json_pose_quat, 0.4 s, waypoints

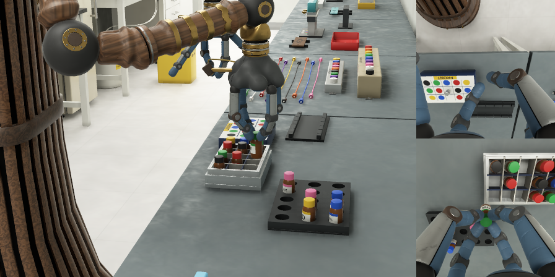R 559 -180 146, 1 0 -100, 76 65 0, 17, tips 0 -18 178, 19 0 178, 0 19 178, -17 0 178. L 398 320 173, 1 0 -100, -65 76 0, 12, tips 0 16 179, 146 0 158, 0 -16 179, -146 0 158. Camera 676 -1697 625, -14 94 -31, 99 14 -2
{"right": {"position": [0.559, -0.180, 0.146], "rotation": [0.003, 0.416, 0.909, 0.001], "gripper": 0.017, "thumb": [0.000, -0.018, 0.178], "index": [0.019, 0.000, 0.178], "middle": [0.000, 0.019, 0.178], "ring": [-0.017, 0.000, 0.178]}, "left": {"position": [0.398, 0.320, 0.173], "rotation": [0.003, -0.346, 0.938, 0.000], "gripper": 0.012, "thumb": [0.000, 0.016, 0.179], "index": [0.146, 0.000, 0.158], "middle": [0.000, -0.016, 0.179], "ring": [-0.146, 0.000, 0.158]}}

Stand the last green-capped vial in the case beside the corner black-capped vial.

{"right": {"position": [0.508, -0.152, 0.120], "rotation": [-0.002, 0.416, 0.910, -0.003], "gripper": 0.002, "thumb": [0.000, -0.006, 0.172], "index": [0.002, 0.000, 0.169], "middle": [0.000, 0.002, 0.168], "ring": [-0.001, 0.000, 0.168]}, "left": {"thumb": [0.000, 0.016, 0.178]}}
